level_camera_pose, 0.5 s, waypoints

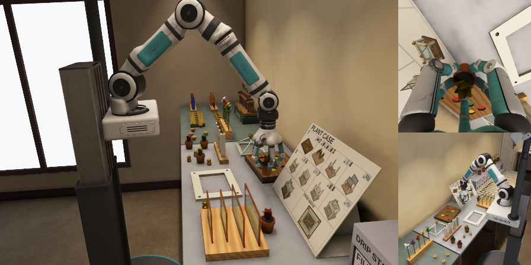R 240 493 1077, 0 100 0, -16 0 99, 40, tips 0 -29 146, 27 -9 146, 17 22 146, -17 23 146, -27 -9 146. Base. Camera 1430, -1 31 95, 100 5 0
R560623519500600500484500599040t500500500i500500500m500500500r500500500l500500500 B500500500

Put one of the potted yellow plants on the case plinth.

R571627547501600500484500599026t500516493i479507489m486481488r513482489l522507489
